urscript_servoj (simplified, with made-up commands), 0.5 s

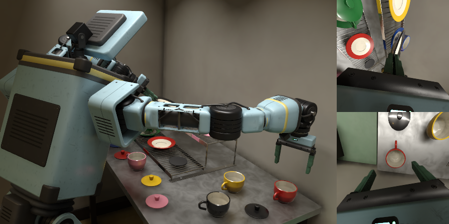R joints 130 82 -107 53 92 -91 -21, 381 -756 161, -1 -1 -100, 15 99 -1, 100. L joints 141 21 -112 116 56 -33 -20, 488 -77 266, 48 -64 -60, 36 -48 80, 4. Torso joints 435. Base. Camera -662 -858 666, 81 49 -32, 53 -85 3
right: servoj([2.2763, 1.4263, -1.8747, 0.9171, 1.6008, -1.5916, -0.3621])
right: rq_move(24)
left: servoj([2.4630, 0.3692, -1.9507, 2.0294, 0.9858, -0.5797, -0.3527])
left: rq_move(247)
set_torso([0.435])
set_base([0.000, 0.000, 0.0000])

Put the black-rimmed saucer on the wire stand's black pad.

right: servoj([2.2770, 1.4271, -1.8743, 0.9183, 1.6004, -1.5922, -0.3617])
left: servoj([2.2196, 0.2169, -1.8757, 2.0651, 0.6646, -0.6325, -0.2622])
left: rq_move(255)
set_base([0.000, 0.000, -0.0001])
